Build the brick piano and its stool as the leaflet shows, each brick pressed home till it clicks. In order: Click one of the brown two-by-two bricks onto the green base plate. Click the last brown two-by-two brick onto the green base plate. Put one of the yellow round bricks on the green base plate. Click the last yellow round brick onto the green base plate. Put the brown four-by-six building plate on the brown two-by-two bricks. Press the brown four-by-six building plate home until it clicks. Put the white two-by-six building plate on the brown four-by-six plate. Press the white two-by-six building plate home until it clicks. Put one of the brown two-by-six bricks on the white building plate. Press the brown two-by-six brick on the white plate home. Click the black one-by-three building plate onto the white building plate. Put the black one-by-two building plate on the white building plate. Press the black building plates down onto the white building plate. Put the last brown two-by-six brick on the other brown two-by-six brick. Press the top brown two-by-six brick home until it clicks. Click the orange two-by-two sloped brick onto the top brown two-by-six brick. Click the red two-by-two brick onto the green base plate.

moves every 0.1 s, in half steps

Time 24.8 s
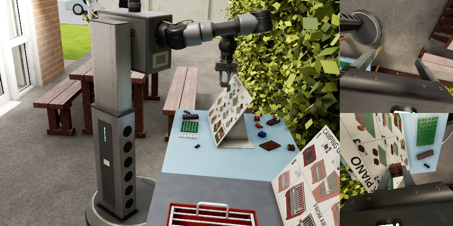C523 R579642679500600500400500500030e605547629 L432603791500600500508500600110e372528788

R458572514501490502500
R454582514501488502500
R452588515
R453588517502496499500
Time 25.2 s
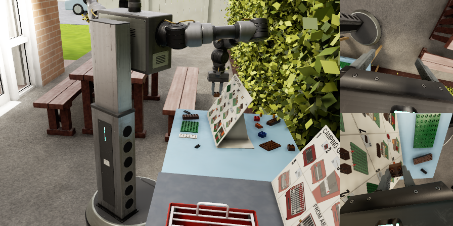C523 R570658682499600500400499494030e606558641 L432603791500600500508500600110e372528788

R452590515502504499500e491568563 Le498500501
R451590513502510499500
R457580511500514500500
R464566508500514500500
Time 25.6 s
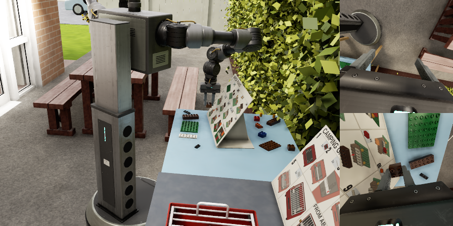C523 R561675685500600500400500500030e603572653 L432603791500600500508500600110e372528788

R480540505
hold
hold
R499498498
